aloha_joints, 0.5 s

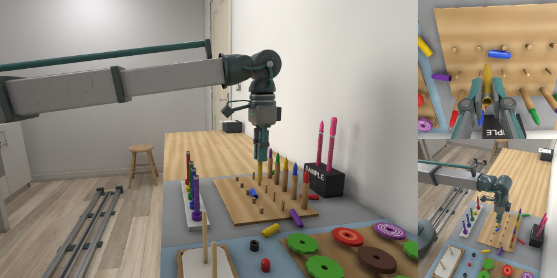R joints 2 97 209 213 0 -96 -3, 926 -28 959, 0 0 -100, -2 100 0, 11. Torso joints 596. Base. Camera 701 -599 1141, 15 96 -22, 99 -15 -2
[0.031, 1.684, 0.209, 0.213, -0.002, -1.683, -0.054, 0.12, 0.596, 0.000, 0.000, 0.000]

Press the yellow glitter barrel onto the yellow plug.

[-0.044, 1.700, 0.144, 0.148, -0.002, -1.701, 0.021, 0.00, 0.596, 0.000, 0.000, 0.000]
